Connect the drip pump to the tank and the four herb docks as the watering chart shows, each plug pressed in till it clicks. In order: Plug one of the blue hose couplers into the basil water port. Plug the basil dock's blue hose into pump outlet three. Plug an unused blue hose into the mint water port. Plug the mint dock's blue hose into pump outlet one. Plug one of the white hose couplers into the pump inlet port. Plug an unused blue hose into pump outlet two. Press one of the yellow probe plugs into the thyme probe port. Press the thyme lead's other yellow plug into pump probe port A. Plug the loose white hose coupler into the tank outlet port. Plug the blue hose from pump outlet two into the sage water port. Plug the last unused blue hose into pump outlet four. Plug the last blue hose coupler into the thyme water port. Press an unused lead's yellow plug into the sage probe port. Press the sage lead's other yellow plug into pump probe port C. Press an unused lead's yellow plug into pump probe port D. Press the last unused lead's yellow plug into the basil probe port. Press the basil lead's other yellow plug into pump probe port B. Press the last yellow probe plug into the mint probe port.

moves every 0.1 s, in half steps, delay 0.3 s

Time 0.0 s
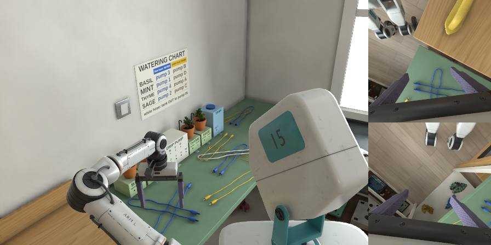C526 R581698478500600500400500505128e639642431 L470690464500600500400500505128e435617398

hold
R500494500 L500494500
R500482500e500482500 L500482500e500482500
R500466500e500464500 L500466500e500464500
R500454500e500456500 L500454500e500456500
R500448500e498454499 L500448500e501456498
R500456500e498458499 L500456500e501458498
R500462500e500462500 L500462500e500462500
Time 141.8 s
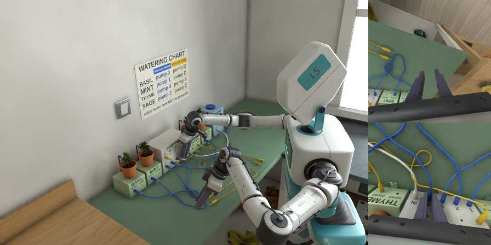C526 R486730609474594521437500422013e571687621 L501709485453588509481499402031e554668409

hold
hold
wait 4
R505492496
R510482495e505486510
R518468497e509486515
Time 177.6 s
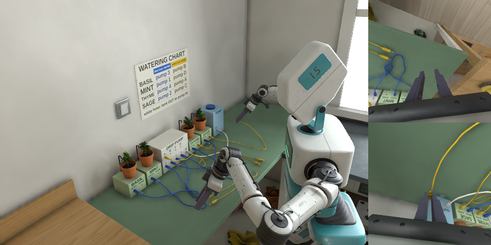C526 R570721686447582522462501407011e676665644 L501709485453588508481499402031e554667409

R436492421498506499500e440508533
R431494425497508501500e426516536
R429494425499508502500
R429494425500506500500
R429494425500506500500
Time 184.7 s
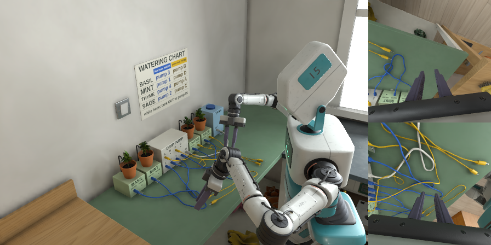C526 R551717595487588455596501472029e625676656 L501709485453588509481499402031e554667409

R575524497504434500500
R575524500504434500500
R574524501504436500500
R567522499504442500500
R555518499503450502500
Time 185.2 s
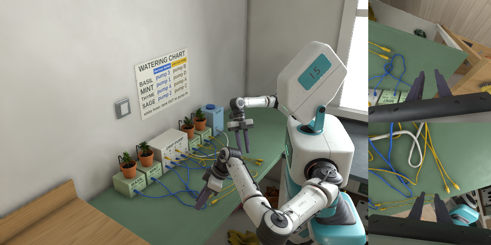C526 R572723594515590460593501535029e627677656 L501709485453588509481499402031e554667409

R539512501502466501500
R525508501501480498500
R512504500501490498500
R503500499500496500500
hold
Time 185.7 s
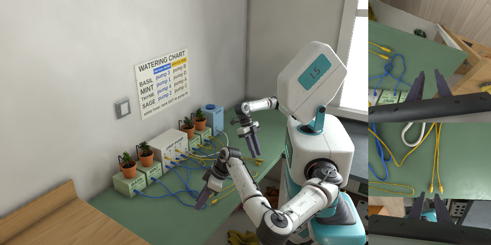C526 R586728594528592471572500570029e627678656 L501709485453588509481499402031e554667409

hold
R498516499500502500497
R498534499500504500500
R498542499
R499540497
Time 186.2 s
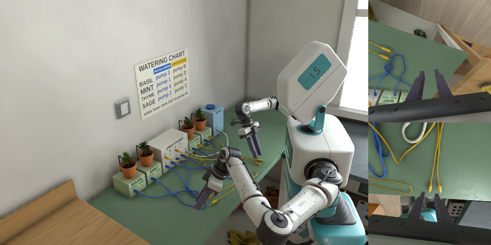C526 R586728594528592471571500571029e627678656 L501709485453588509481499402031e554667409

R501532498
R500522500
R499512502
R500504500
hold
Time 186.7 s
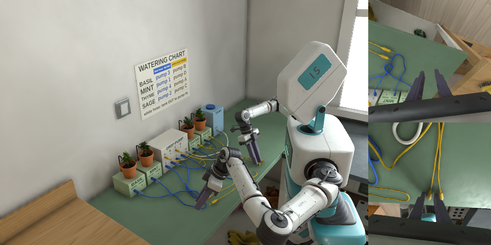C526 R586739594528591471572500570026e628680656 L501709485453588509481499402031e554667409

R500502500500502500474
hold
R500502500500500500500
hold
hold
hold
